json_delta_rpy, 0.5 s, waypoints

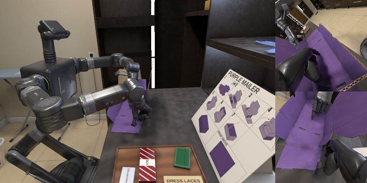R 555 -212 22, -9 -17 -98, 32 93 -19, 28, tips 16 17 107, 16 77 108, 6 43 74, -10 40 66, -22 39 60. L 486 32 14, 9 1 -100, -1 100 1, 70, tips 15 12 123, 15 -104 124, 6 -44 75, -10 -40 66, -21 -39 60. Base. Camera 665 -903 484, -14 91 -39, 99 13 -4

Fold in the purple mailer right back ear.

{"right": {"position": {"x": -46.3, "y": 42.1, "z": 2.7}, "rotation": {"roll": 0.0, "pitch": -1.6, "yaw": -13.0}, "thumb": {"thumb_x": -0.1, "thumb_y": -0.2, "thumb_z": 0.0}, "index": {"index_x": 0.0, "index_y": -1.0, "index_z": 0.0}, "middle": {"middle_x": 0.0, "middle_y": 0.0, "middle_z": 0.8}, "ring": {"ring_x": -0.1, "ring_y": -0.1, "ring_z": -0.3}, "little": {"little_x": 0.9, "little_y": 0.6, "little_z": 0.3}}, "left": {"position": {"x": -0.3, "y": 3.7, "z": -12.2}, "rotation": {"roll": 2.6, "pitch": 0.5, "yaw": -0.1}, "grip": 0.58, "thumb": {"thumb_x": 0.3, "thumb_y": -0.3, "thumb_z": 0.4}, "index": {"index_x": 2.1, "index_y": 12.1, "index_z": 3.6}, "middle": {"middle_x": 0.0, "middle_y": -0.5, "middle_z": -0.4}, "ring": {"ring_x": -0.1, "ring_y": 0.3, "ring_z": 0.6}, "little": {"little_x": 0.3, "little_y": 0.1, "little_z": 0.2}}, "base": {"forward": -0.2, "left": -0.2, "turn_left": 0.0}}
